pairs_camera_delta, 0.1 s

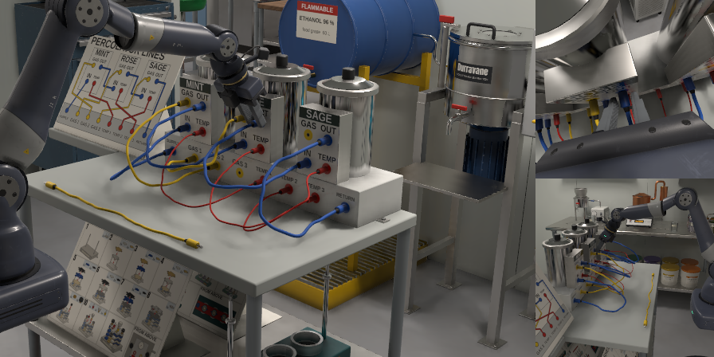R -29 -134 2001, 35 69 64, 72 24 -65, 25. Base. Camera 703, 2 -95 -32

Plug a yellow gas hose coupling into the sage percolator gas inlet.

position x=-7 y=-8 z=-13 rotation rx=-0.1 ry=+0.5 rz=+0.2 | base forward=+0 left=+0 turn_left=+0.0
